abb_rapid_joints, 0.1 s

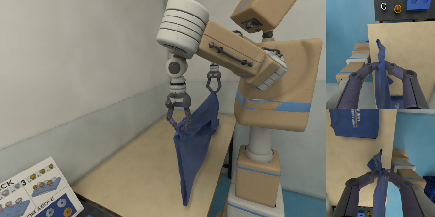R joints 129 47 -115 134 -75 21 -6, 294 -290 407, 0 0 -100, -100 -1 0, 0, tips 0 -10 144, 0 6 142. L joints 131 53 -117 136 -77 21 -9, 284 316 407, 1 0 -100, 100 1 1, 3, tips 0 12 144, 0 -7 143. Torso joints 685. Base. Camera 32 858 692, 48 -82 -31, -87 -48 -9
T_ROB_R: MoveAbsJ [129.2,46.7,-115.5,133.6,-74.7,21.3,-6.3], vmax, fine, tool0;
T_ROB_R: g_MoveTo 0.0;
T_ROB_R: Set_thumb [0.0,-10.1,144.2];
T_ROB_R: Set_index [0.0,5.6,142.2];
T_ROB_L: MoveAbsJ [131.1,52.5,-116.6,136.1,-77.3,20.9,-9.2], vmax, fine, tool0;
T_ROB_L: g_MoveTo 2.6;
T_ROB_L: Set_thumb [0.0,12.1,144.1];
T_ROB_L: Set_index [0.0,-7.1,143.5];
Set_torso [684.6];
Set_base [0.0,0.0,0.0];

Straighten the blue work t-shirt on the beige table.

T_ROB_R: MoveAbsJ [138.9,45.4,-119.6,133.5,-72.4,28.7,-6.5], vmax, fine, tool0;
T_ROB_R: Set_thumb [0.0,8.6,134.4];
T_ROB_R: Set_index [0.0,-17.2,129.4];
T_ROB_L: MoveAbsJ [141.1,50.8,-121.0,135.6,-75.5,28.3,-9.7], vmax, fine, tool0;
T_ROB_L: g_MoveTo 0.0;
T_ROB_L: Set_thumb [0.0,-6.7,134.7];
T_ROB_L: Set_index [0.0,18.8,128.4];
Set_torso [685.8];
